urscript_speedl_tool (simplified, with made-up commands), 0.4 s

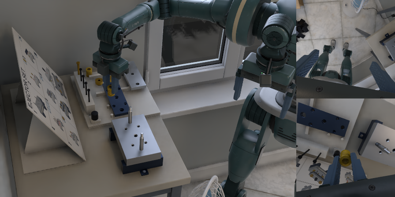R -81 1015 1236, 0 100 -1, 78 -1 -62, 22. L 304 782 909, 0 100 0, -85 0 53, 110. Base. Camera 1171, 3 65 76, 100 -4 0

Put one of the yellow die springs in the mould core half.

right: speedl(in_tool([-0.085, 0.190, -0.061, 0.00, 0.01, -0.97]), a=5)
right: rq_move(255)
left: speedl(in_tool([0.000, 0.000, 0.000, 0.00, 0.00, 0.00]), a=5)
left: rq_move(0)
set_base([0.000, 0.000, 0.000])
